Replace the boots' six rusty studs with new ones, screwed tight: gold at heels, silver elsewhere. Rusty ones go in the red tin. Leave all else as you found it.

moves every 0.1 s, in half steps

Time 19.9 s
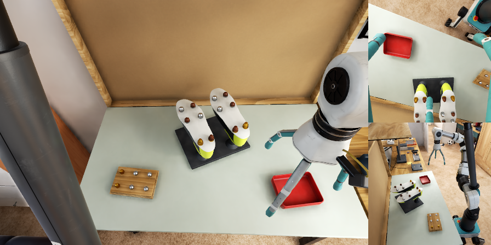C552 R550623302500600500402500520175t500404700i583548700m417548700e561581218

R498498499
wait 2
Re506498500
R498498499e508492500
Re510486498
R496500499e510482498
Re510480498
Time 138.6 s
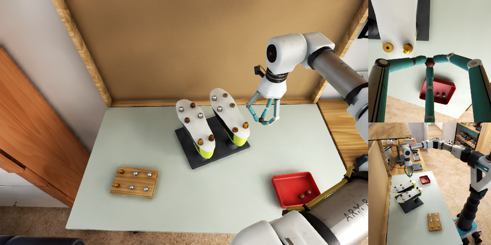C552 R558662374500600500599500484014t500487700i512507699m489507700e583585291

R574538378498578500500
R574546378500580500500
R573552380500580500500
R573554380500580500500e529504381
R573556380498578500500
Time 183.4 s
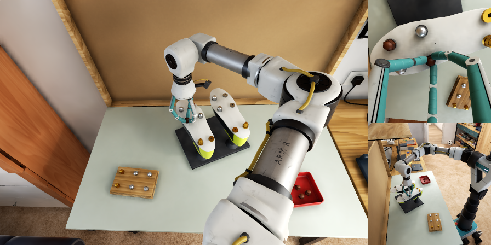C552 R487668385500600500462500407013t500488699i515501699m496511698e553584326

R503498495500378500500t500513495i476499492m505482495
R501498498500362500500t500512495i480495492m510484494e500500500
R498498499502354500500t500512496i484492494m514487494
R495496497502352500500i488491495m516491494
R495496497502352500500t500508498i494492497m513496496
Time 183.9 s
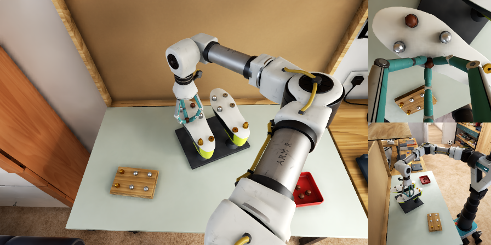C552 R488668385500600500547500412013t500487699i509508699m486504699e553584325

R497496497500352500500m513495496
R497498497500352500500t500510497i490492496m514493495
R497498497500352500500e500498500
R497498497500352500500
R499496496500352500500
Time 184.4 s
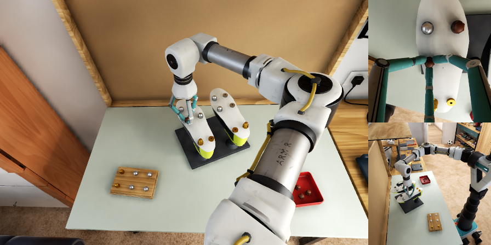C552 R488668385500600500600500492013t500487699i511506699m488506699e553584326

R499496496500352500500
R499498496500352500500
R499498496502352500500
R499496496500352500500
R499496496500352500500e503500497
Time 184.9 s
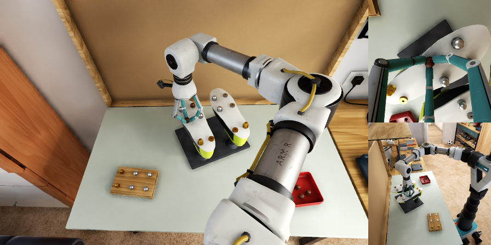C552 R488668385500600500561500579013t500487699i511506700m488506699e553585326

R500496498500352500500t500508497i490493495m511493496
R500498498500350500500
R500498498500358500500
R500496498500396500500
R500496498500440500500
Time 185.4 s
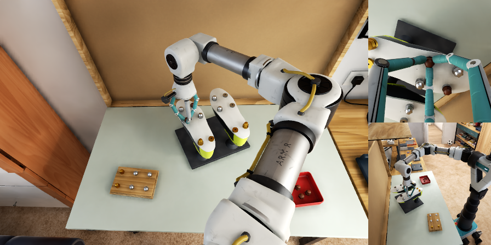C552 R488668385500600500471500596013t500487699i511506699m488506699e553585326

hold
hold
hold
Rt500511497i488493496m512492496
Rt500508498i490494497m510494497
R500498498500504500500t500503499i497498499m503498499
